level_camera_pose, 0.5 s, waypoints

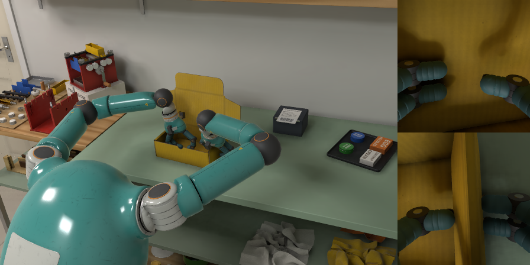R 9 922 1463, 12 86 50, 87 15 -47, 22, tips 0 -17 125, 12 22 128, -12 24 128. L -116 933 1509, 27 96 -3, 86 -25 -45, 29, tips 0 24 129, 12 -23 131, -12 -23 130. Base. Camera 942, -3 49 87, 100 7 0
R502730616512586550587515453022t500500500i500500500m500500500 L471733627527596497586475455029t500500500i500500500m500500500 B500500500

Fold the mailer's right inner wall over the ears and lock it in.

R502731617516584551587512453000t500513496i500482494m500482495 L471737627528596497585474455039i500499500m500482509
